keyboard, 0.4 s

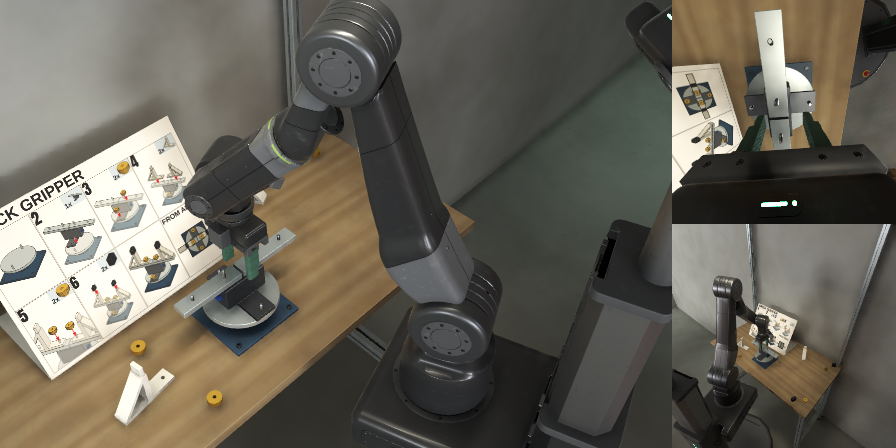R -165 991 889, 0 100 0, 73 0 -69, 53. Base. Camera 1131, 0 71 70, 100 0 0

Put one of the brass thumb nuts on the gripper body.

> d37 r3 s63 q13 x7
